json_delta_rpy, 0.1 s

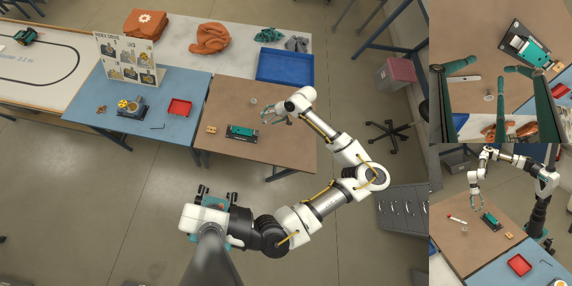R 637 -181 959, 8 33 -94, -5 94 33, 52, tips 0 -67 199, 13 8 200, -13 8 200. Base. Camera 112 4 1782, 35 9 -93, 22 -97 -1

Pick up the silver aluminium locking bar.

{"arm": {"position": {"x": 5.3, "y": -5.8, "z": 0.3}, "rotation": {"roll": 0.6, "pitch": 0.6, "yaw": -3.8}}}
